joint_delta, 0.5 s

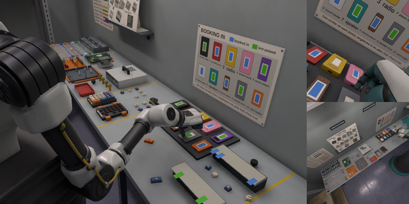R joints 11 3 88 -25 -45 43, 571 -306 53, 40 -6 -92, 79 -48 37, 35, tips 15 4 125, 16 65 125, 6 43 68, -10 41 61, -21 40 55. Torso joints 376. Base. Camera -227 -564 634, 77 42 -49, 48 -88 1

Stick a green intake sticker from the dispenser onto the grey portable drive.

R611539460709235411499t500501500i500499500m500500500r500500500l500500500
